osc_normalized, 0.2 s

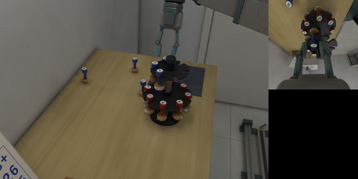R 639 -260 222, 1 42 -91, -100 3 0, 36. Base. Camera 526 562 664, 21 -79 -58, -96 -27 1

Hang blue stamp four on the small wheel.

[0.160, -0.118, -0.005, -0.001, -0.001, -0.037, 0.24, 0.000, 0.000, 0.000]
